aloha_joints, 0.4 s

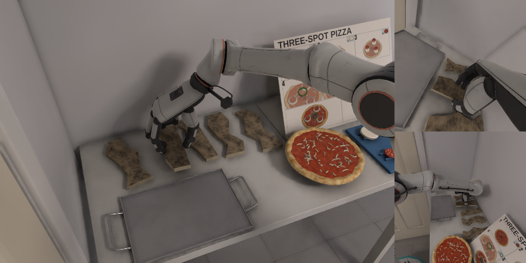R joints 28 41 69 22 67 -99, 749 -214 46, 1 1 -100, 83 56 2, 44, tips 21 33 176, 34 101 178, 9 97 178, -14 57 85, -30 57 77. Torso joints 442. Base. Camera 403 384 726, 31 -67 -68, -91 -41 -1
[0.486, 0.721, 1.206, 0.389, 1.166, -1.732, 0.33, 0.021, 0.033, 0.176, 0.034, 0.101, 0.178, 0.009, 0.097, 0.178, -0.014, 0.057, 0.085, -0.030, 0.057, 0.077, 0.442, 0.000, 0.000, 0.000]

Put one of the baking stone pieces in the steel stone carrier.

[0.476, 0.483, 1.520, 0.438, 1.114, -1.788, 0.22, 0.024, 0.063, 0.168, 0.033, 0.087, 0.175, 0.008, 0.082, 0.173, -0.014, 0.058, 0.080, -0.030, 0.058, 0.073, 0.442, 0.000, 0.000, 0.000]
